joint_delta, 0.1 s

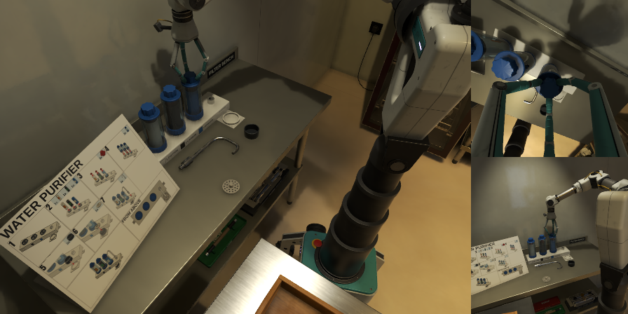R joints 110 35 -126 91 107 -66 164, 639 -228 212, 0 0 -100, -44 -90 0, 34, tips 0 -24 198, 20 11 198, -21 11 198. Torso joints 459. Base. Camera 270 683 884, 15 -65 -74, -97 -23 0

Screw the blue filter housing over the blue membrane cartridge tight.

R502499498504498499504485t500522494i471488489m528481488 B500500500
